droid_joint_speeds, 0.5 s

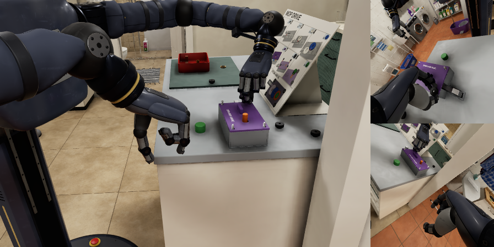R joints 99 54 -94 127 77 -57 32, 452 -107 1006, 0 0 -100, 69 72 0, 27, tips 15 17 124, 15 75 125, 6 43 74, -10 41 66, -21 39 59. L joints 89 58 -94 76 128 -83 -89, 524 322 950, 1 0 -100, 23 97 0, 16, tips 14 -30 124, 23 -60 125, 6 -62 125, -10 -43 56, -22 -42 51. Torso joints 672. Base. Camera 656 -509 1286, -34 83 -45, 93 36 -4

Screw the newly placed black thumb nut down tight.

[0.00, 0.00, 0.00, 0.00, 0.00, 0.00, 0.00, 0.72, 0.000, 0.000, 0.000, 0.000, 0.000, 0.000, 0.000, 0.000, 0.000, 0.000, 0.000, 0.000, 0.000, 0.000, 0.000, -0.01, 0.09, 0.01, 0.12, -0.03, 0.17, 0.24, 0.76, 0.003, 0.032, 0.007, 0.001, -0.020, 0.004, 0.001, -0.021, 0.004, 0.000, 0.000, 0.000, 0.000, 0.000, 0.000, 0.000, 0.000, 0.000, 0.000]
